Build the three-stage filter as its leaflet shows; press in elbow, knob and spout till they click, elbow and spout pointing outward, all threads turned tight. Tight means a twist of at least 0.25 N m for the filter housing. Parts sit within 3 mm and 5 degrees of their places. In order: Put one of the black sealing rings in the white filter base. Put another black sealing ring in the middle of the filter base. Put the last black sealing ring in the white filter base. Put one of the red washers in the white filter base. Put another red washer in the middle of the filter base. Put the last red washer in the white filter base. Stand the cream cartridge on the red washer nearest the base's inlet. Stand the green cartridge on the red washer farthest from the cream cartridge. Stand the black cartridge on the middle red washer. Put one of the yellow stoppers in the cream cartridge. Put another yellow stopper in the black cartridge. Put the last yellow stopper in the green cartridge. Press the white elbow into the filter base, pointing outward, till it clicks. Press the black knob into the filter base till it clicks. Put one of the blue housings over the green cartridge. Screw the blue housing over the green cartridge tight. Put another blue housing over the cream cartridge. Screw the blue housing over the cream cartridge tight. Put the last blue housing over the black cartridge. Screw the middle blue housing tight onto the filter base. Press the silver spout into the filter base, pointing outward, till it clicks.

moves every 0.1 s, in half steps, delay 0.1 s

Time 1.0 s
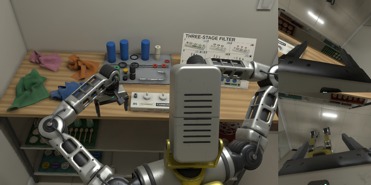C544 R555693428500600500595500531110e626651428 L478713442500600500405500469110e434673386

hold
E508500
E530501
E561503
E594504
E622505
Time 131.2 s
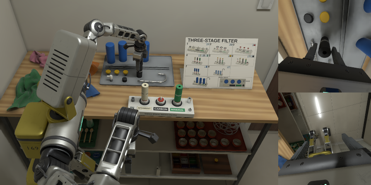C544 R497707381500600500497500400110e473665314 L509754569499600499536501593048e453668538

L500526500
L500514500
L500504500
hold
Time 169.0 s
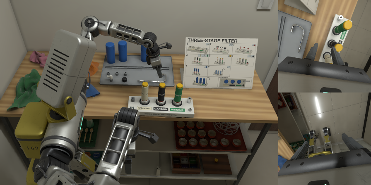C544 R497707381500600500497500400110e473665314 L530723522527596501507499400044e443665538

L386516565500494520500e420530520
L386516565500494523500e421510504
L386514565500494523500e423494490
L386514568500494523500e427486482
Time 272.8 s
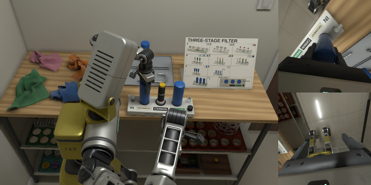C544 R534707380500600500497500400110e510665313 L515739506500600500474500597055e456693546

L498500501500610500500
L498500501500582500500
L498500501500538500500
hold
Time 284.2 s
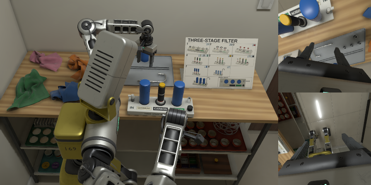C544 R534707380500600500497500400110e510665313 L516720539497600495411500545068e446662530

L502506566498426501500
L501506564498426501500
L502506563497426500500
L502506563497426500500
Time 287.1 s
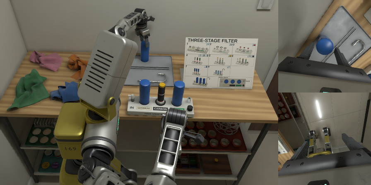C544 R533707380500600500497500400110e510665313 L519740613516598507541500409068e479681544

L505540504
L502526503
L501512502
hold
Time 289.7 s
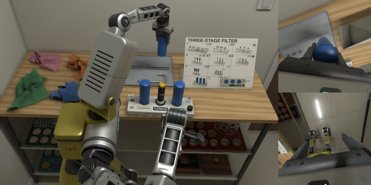C544 R534707380500600500497500400110e510665313 L544712575508598516587500451055e482648523

L499478381498452501500e455474476
L493480380499452498500e457482482
L489480381499452498500e460490490
L486482381498454501500e467498499
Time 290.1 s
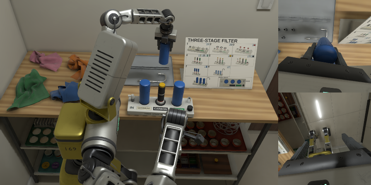C544 R534707380500600500497500400110e510665313 L543707549503598518599500485055e473644519

L483482380498456501500e475504506
L483484380498460501500e484508512
L484484382497464500500e496512515
L485488386497468500500e508514517
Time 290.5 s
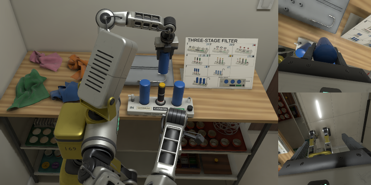C544 R533707380500600500497500400110e510665313 L540704523498598518599500514055e469645520

L486492398498474501500e516512515
L490498423498484501500e520512513
L495504449497490500500e517512512
L498506474e510510510
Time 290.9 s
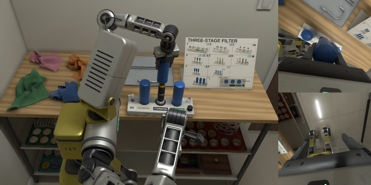C544 R534707380500600500497500400110e510665313 L537703506495598517596500528055e473647522

hold
hold
hold
hold
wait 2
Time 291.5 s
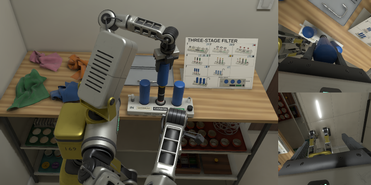C544 R534707380500600500497500400110e510665313 L537704505495599517596500528055e473647523

L500506500e505506506
L501514502e508512514
L501518502e510516517
L500518500e509516516
L499522498e507514512
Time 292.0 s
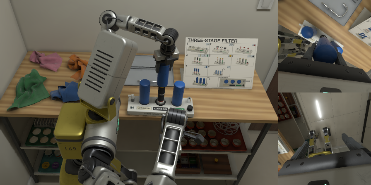C544 R534707380500600500497500400110e510665313 L538707505495599516596500528055e475650526

L500530500
L500546500
L500560500
L500566500
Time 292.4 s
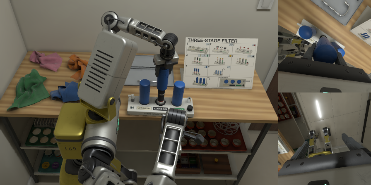C544 R533707380500600500497500400110e510665313 L538715505495598517596500528055e476653529

L500568500
L500566500501498502500
L500560500
L500544500500500500500
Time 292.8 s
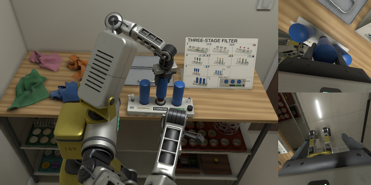C544 R534707380500600500497500400110e510665313 L537730505494598517596501529055e481655530

L499530498
L497520500
L500516500
hold
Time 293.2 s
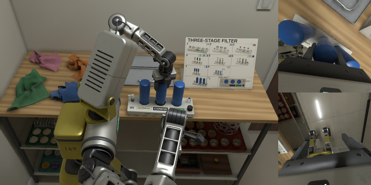C544 R534707380500600500497500400110e510665313 L537736505495598517596500529055e483656531

L500502500
hold
hold
L498502501500500500510
hold
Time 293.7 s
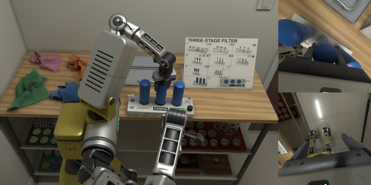C544 R534707380500600500497500400110e510665313 L537737505495598517596500529064e483656531

hold
hold
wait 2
L502500499494500499500
L502500496485500496500
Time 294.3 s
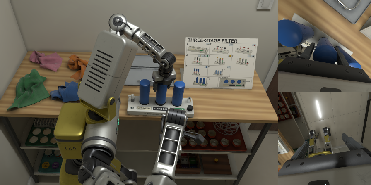C544 R534707380500600500497500400110e510665313 L537737505495599516596500529065e482657531

L502500496478500494500
L500500497477500492500e468546534
L500500497484500495500
hold
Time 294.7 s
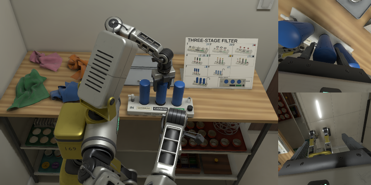C544 R533707380500600500497500400110e510665313 L538737505500600500596500529065e476665538

hold
L500500500500500500486
hold
hold
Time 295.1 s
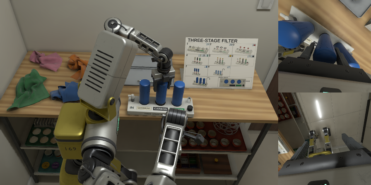C544 R533707380500600500497500400110e510665313 L538737505500600500596500529065e476665538

hold
hold
hold
L500500500500504500500
L500500500500524500500
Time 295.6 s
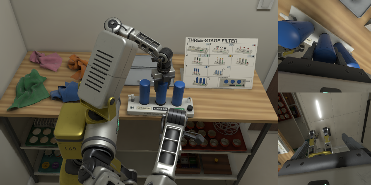C544 R534707380500600500497500400110e510665313 L538737505500600500596500528055e476665538

L500500500500548500495
L500500500500578500500
L500500500500600500500
L500500500500610500500
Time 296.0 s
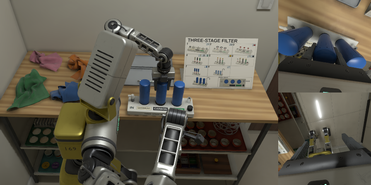C544 R534707380500600500497500400110e510665313 L538737505500600500599500485056e476671541

L500500500500614500500
L498500501500614500500
L498500501500614500500
L498500501498614501500
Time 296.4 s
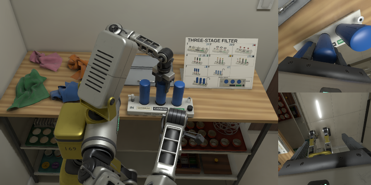C544 R534707380500600500497500400110e510665313 L538737504500600500555500416056e477678543

L498500501498614501500
L498500501500614500500
L498500501500614500500
L498500501498614501500
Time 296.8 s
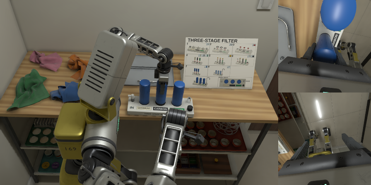C544 R534707380500600500497500400110e510665313 L538737504500600500474500404056e478683545

L498500501498614501500
L498500501498614501500
L498500501498614501500
L498500501498614501500
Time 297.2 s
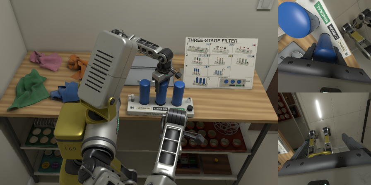C544 R534707380500600500497500400110e510665313 L538737504500600500410500456056e479686546

L500500503498614501500
L500500503498614501500
L500500503498612501500
L500500503498612501500
